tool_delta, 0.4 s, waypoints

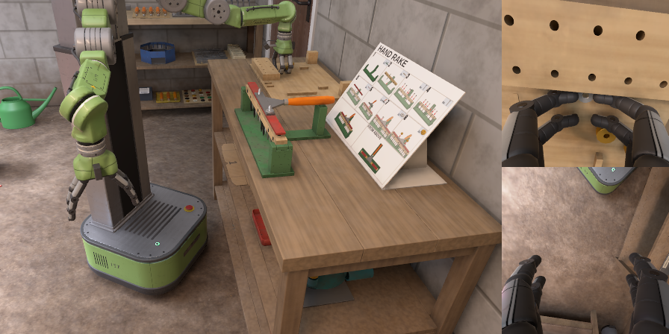R -335 612 775, 0 100 0, 90 0 43, 126, tips 18 -74 147, 18 74 147, -18 74 147, -18 -74 147. L 157 590 1707, 0 100 0, -28 0 96, 18, tips 18 17 131, 18 -17 131, -18 -16 130, -18 16 130. Base. Camera 1399, 2 54 84, 100 -4 0

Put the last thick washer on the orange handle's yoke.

R500500500500499499500i500500500m500500500 L500500501500500500502t500502500i500501499m500508500r500492500 B500499500
